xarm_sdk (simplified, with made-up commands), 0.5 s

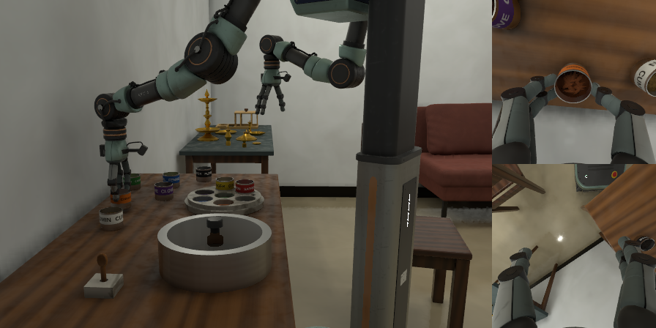R 433 -237 234, 0 0 -100, 0 100 0, 126, tips 0 -75 146, 12 74 147, -12 74 147. L 473 428 52, 1 -1 -100, -63 78 -1, 45, tips 0 31 145, 12 -32 146, -12 -30 146. Base. Camera -507 1100 373, 61 -76 -21, -78 -62 -1
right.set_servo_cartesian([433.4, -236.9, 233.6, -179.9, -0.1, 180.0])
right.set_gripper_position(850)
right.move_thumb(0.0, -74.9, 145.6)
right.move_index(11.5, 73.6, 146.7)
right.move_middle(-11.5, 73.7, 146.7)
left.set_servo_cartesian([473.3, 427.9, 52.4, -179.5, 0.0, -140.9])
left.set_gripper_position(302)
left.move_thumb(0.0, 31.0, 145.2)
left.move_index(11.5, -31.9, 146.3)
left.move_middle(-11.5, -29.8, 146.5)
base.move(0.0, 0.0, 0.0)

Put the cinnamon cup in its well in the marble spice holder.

right.set_servo_cartesian([432.8, -236.8, 233.8, -179.9, -0.2, 180.0])
left.set_servo_cartesian([416.2, 390.7, 96.6, -179.5, -0.1, -140.9])
left.set_gripper_position(201)
left.move_thumb(0.0, 15.7, 140.9)
left.move_index(11.5, -19.0, 143.4)
left.move_middle(-11.5, -18.0, 143.6)
base.move(0.0, -0.1, 0.0)
